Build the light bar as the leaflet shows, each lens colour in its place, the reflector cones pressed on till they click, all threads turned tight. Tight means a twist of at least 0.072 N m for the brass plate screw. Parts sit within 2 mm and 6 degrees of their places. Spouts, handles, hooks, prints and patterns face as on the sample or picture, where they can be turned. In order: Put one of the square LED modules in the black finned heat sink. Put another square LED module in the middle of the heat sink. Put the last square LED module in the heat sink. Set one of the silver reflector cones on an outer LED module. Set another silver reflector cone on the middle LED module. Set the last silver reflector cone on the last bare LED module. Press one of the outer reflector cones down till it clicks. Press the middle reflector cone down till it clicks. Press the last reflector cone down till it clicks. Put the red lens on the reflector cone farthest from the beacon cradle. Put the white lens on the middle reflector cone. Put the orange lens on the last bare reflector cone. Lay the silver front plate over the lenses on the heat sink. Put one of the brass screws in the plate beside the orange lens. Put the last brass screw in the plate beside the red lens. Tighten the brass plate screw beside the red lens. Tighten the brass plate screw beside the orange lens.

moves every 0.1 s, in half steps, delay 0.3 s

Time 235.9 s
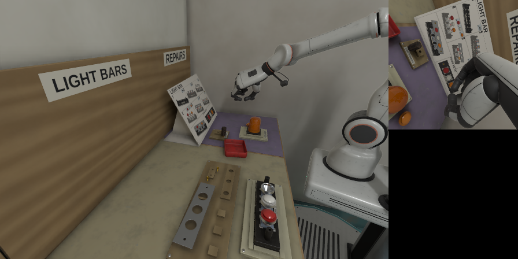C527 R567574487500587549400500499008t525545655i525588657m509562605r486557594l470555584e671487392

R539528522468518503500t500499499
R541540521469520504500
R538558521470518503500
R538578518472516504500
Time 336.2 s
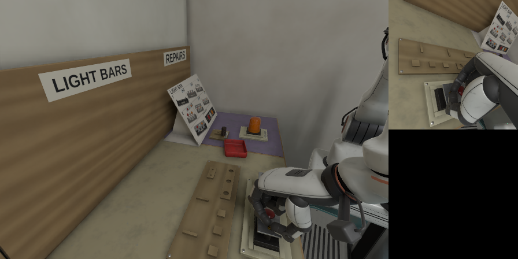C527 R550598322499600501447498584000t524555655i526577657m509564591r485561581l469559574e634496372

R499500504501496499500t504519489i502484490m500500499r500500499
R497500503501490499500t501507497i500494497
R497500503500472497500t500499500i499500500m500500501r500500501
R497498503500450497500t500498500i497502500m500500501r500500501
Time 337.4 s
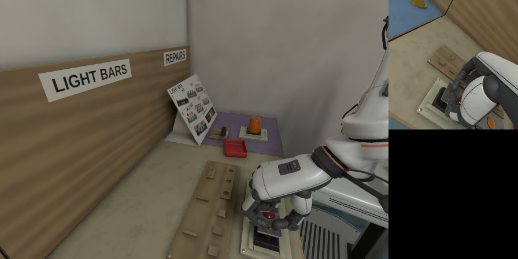C527 R549599323500600502401500514000t523551655i526581657m509563593r486559583l468559574e645489387

R499496501499454501500m500500503r500500503l501500502
R499496501497460503500m500500502r500500503l500500502
R499498501497466500500m500501502l500500502
R497498503499470499500m500500503r500500502l500500502
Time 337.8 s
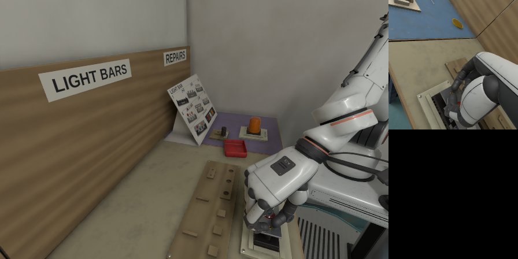C527 R549599323501600503405502468000t524552655i526582657m509561602r486557590l469556579e649487394

R499498501499470499500l501500502
R500498500497468500500r500500501l501500502
R499498501497468500500l501500502
R499498501499466499500l500500502
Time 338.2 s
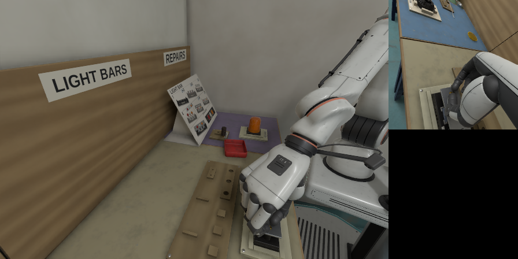C527 R549599322501600503419502441000t524552655i526582657m509561605r486558593l469556582e648487396

R500498500499464499500l500499502
R501498499499464499500
R501500499499462499500
R500500500499470499500
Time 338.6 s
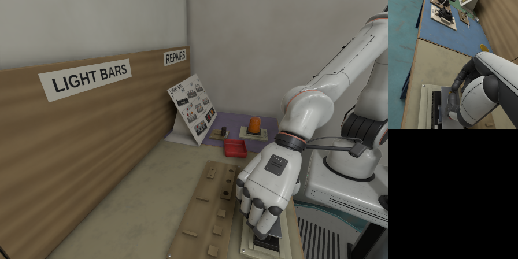C527 R549599322500600502434502425000t524552655i526582657m509561605r486557593l470556584e646487395

R500498500499484499500
hold
hold
hold
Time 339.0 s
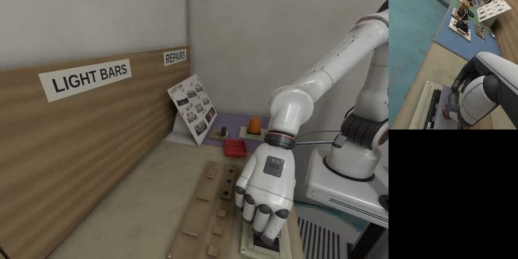C527 R549599321500600502455501411000t524552655i526582657m509561605r486557593l469555585e641488394

R500498503t500504500i501495500
R500498503497502500500t500505500
R500498503497510500500i501494500
R500498503500520500500t500499500i500499499
R503500503501530501500t501505497i501494496m500500499r500500499l501501498
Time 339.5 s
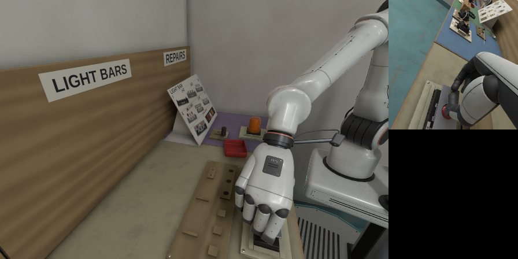C527 R549599321500600501455501411000t524554655i526579657m509561605r486557593l469555585e641489394

R503500503501538501500t502514492i502486491m500500496r500500496l501501496
R503498503500538500500t503522487i504479486m500499495
R503498503500534500500t504522487m500500495r500500496l501501496
R503498503501532501500t505523487i505478486m500500495r500500496l501501496
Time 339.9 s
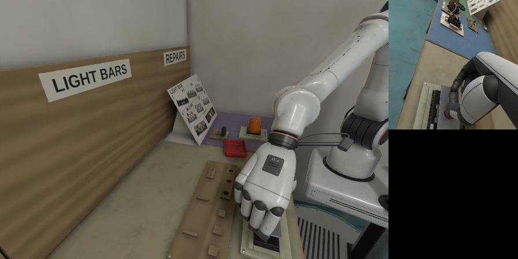C527 R549599322501600501440501420000t524555655i526577657m509561605r486557593l470556584e644488395

R503498503501532501500m500500496r500500496
R503498500500530500500m500500496r500501496l500501497
R501500501500530500500m500500496r500501496l500501497
R503500503500532500500t506523486m500500496r500501496l500501497
